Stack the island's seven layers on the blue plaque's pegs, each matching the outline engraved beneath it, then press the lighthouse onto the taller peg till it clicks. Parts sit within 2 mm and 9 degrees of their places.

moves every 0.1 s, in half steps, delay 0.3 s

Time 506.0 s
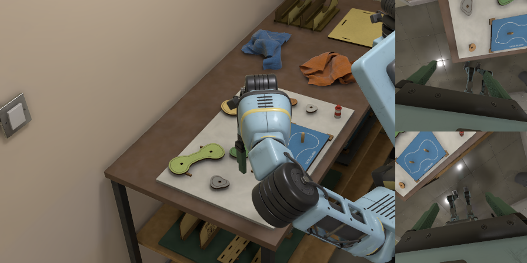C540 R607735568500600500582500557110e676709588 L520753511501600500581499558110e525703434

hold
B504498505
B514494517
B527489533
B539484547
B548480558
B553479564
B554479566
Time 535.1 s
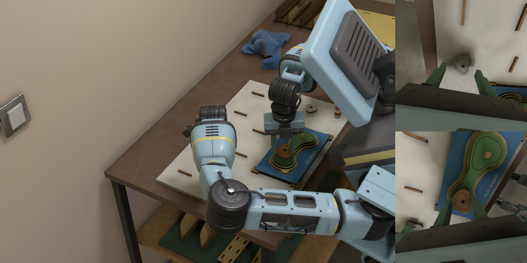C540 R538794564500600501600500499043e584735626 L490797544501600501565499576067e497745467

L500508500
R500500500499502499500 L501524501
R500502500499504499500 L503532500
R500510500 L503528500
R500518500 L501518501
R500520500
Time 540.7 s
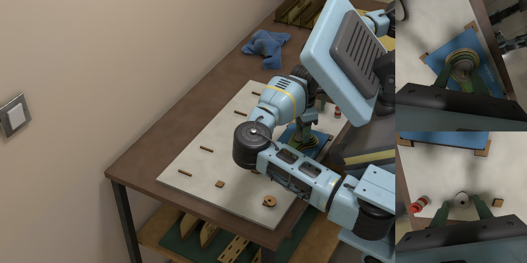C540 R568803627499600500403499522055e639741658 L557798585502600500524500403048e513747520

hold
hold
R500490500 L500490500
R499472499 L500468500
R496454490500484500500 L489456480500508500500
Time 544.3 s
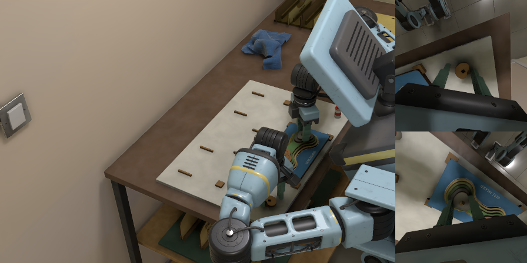C540 R555796585499600501524501403035e604738645 L527804524501600501410502457050e497762453

hold
hold
hold
R501488501 L500486500
R504470504 L503464503500498500500e498474507
R523462522500502500500 L505452514500476500500e496464523
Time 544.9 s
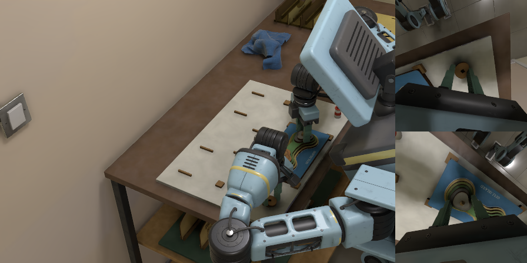C540 R555797585499600501524501403047e604738645 L527804524501600501410502457028e497762453

R556472554499506499500 L507450529500438500500e494464538
R579484579499510499500 L513460540500410500500e494468549
R589492587500512500500 L515474546500400500500e497470555
R588498585500514500500 L514486544500398500500e499472555
R585502582500514500500 L514494544501398501500e500476550
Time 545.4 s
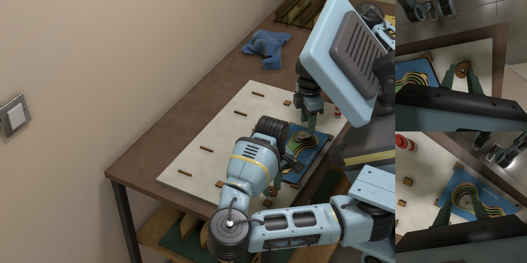C540 R563790593500600500521500402047e619736652 L528793528501600501428502431028e496753461

R574506570501510499500 L513498546501398501500e501480548
R552510550 L514498547500398500500e503482550
R527510529501502499500 L513500546500396500500e504480551
R510504510 L513502546501396499500e508480547
R501500501 L515500546501398499500e508482544
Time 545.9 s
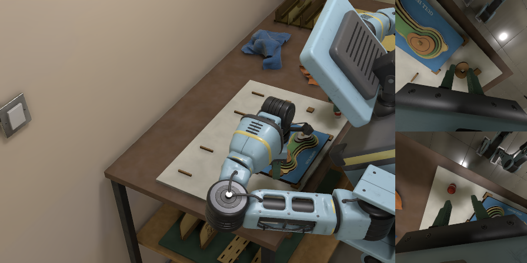C540 R586790614499600500510500400047e651743659 L532790541500600500516500401028e497747475

L515500546501398499500e511482547
L514502547503398500500e513484546
L515504549503400500500e514482544
L515510546501418499500e514490544
L511516541501450499500e511498539
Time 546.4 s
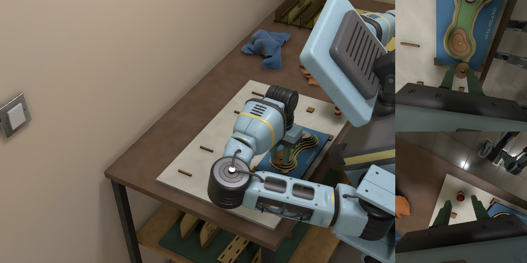C540 R588790617500600501509501400047e653744659 L537791554501600500591499458028e499742488

L507516529501476499500
L504508513500492500500
hold
hold
hold
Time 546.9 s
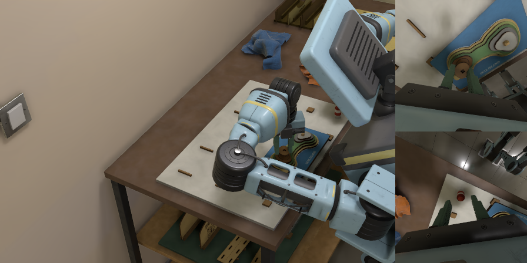C540 R588791617500600501509501400047e652744659 L540794564501600500599499510028e502741496

R499518501 L500502500
R499536501 L501504499500502500500
R500548503499500501500 L501508499
R500548503 L500512500500502500500
R500538500 L500514500
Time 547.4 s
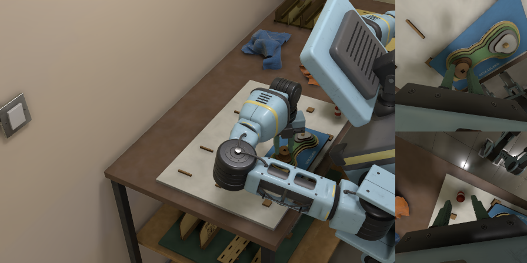C540 R588794617500600500509500400047e652746659 L540794564501600500600499509028e502741496

R499522499 L500512500
R500510500 L500508500
R500502500
hold
hold
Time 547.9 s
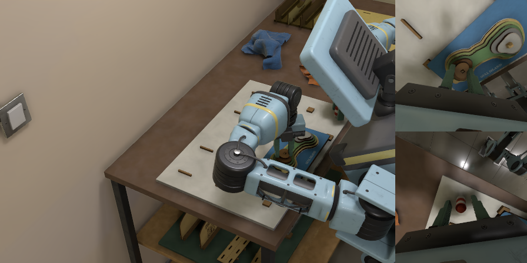C540 R588803617499600500509500400047e653750659 L540797564501600500600499508028e502743497

R500500500500500500460 L500500500500500500512
R500500500500500500460
R500500500500500500460
R500500500500500500472
hold
hold
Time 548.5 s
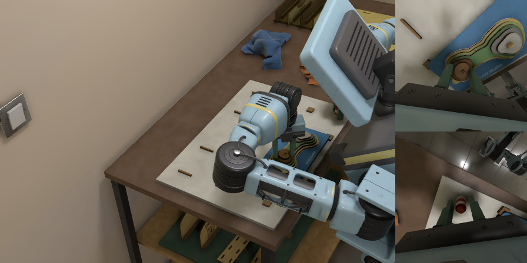C540 R588803617499600500509500400022e653750659 L540797564501600500600499508040e502743497

R500488500 L499490499
R499464499e496478496 L497474494
R481444482 L485464473
R454434453 L467464438
R429444427 L449470413e484486403
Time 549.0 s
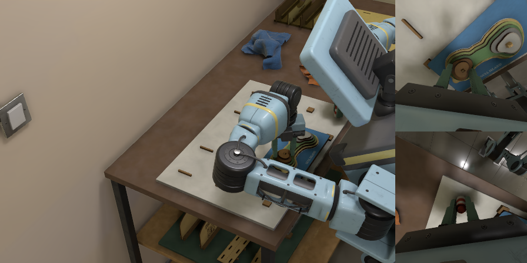C540 R588799617499600500509500400021e653748659 L540795563501600500600499508040e502741496

R412468412 L445480403
R407486406e361460457 L447486402499500501500
R407496406499502499500e367470446 L448488406
R422500419e393480447 L455488419
R447506443 L467492441
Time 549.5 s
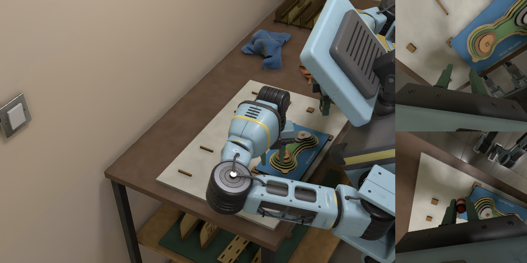C540 R568788597500600500509500400021e622735653 L527787541501600500600499508040e498740470

R469508469 L483496467
L495498488
hold
hold
R500500500
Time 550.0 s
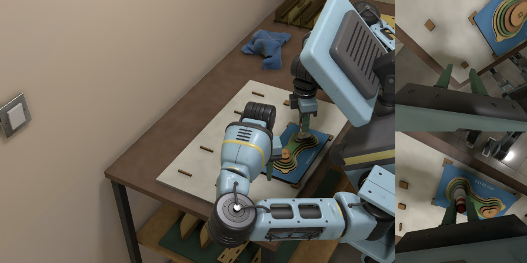C540 R555789584500600500509500400021e605733644 L519786528500600500600500508040e499742454

R500502500
R501504501
R500506503501500501500
R499510501
R500516500
R501520499
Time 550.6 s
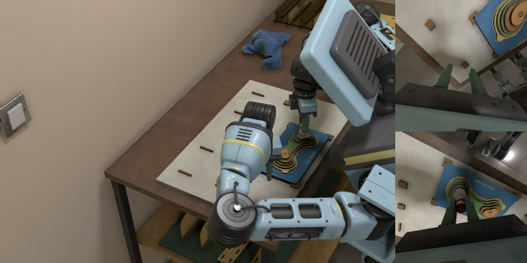C540 R555789584500600500509500400021e605733644 L519785528500600500600500508040e499742454

R500520500
R501522501
R501524501
R501530501
R501532501
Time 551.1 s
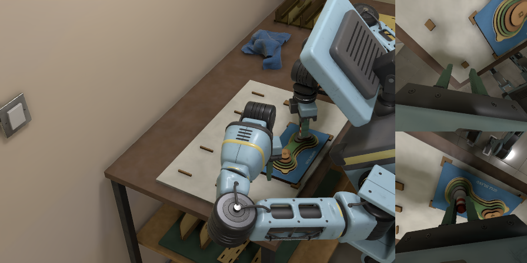C540 R555793584499600500509500400021e604735644 L520785528500600500600500508040e499742454

R501532501
R501526501
R501514501
R501506501
R501496501
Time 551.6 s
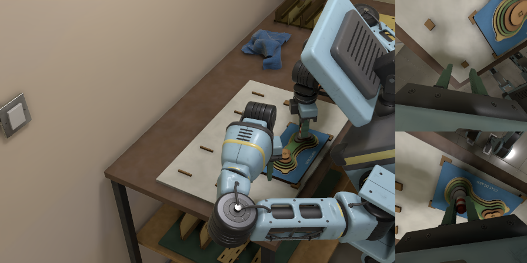C540 R555794584498600500509500400021e604736645 L520785528500600500600500508040e499742454

R501492501
R501492501
hold
hold
R501496501500500500529
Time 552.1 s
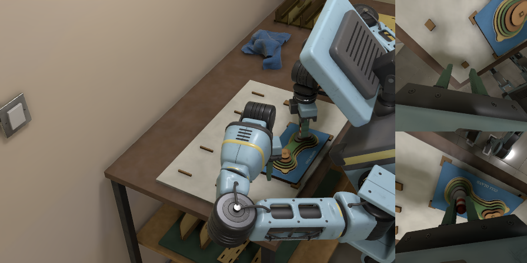C540 R555793584499600500509500400021e604735645 L519785528500600500600500508040e499742454

hold
hold
hold
R500496500
R500480500
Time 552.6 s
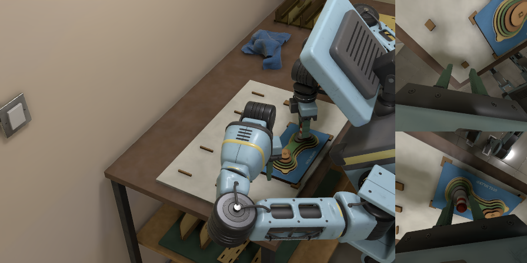C540 R555792584499600500509500400049e605735645 L520785528500600500600500508040e499742454

R500456500
R504426504e516460493
R514406512
R538420535
R562450555
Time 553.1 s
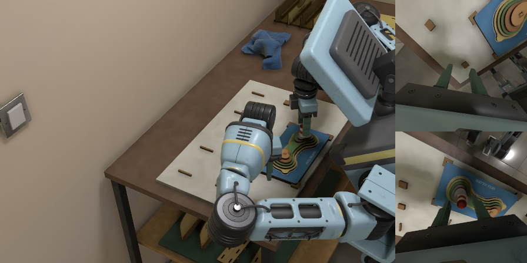C540 R555785584499600500509500400050e606730644 L519785528500600500600500508040e499742454

R559476554
R541492538
R519500518
R507500504
hold
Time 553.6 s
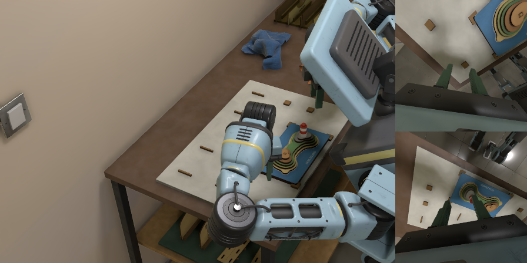C540 R567770595499600500508500400050e622728650 L520785528500600500600500508040e499742454

hold
hold
hold
hold
hold
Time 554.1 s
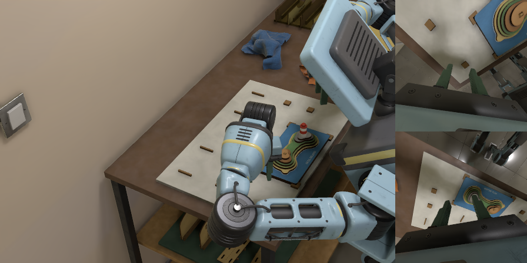C540 R569770596499600500509500400050e623728651 L519785528500600500600500508040e499742454

hold
hold
hold
hold
hold
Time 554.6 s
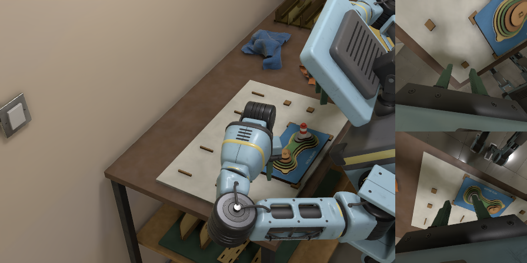C540 R569770596499600500509500400050e623728651 L519785528500600500600500508040e499742454

done
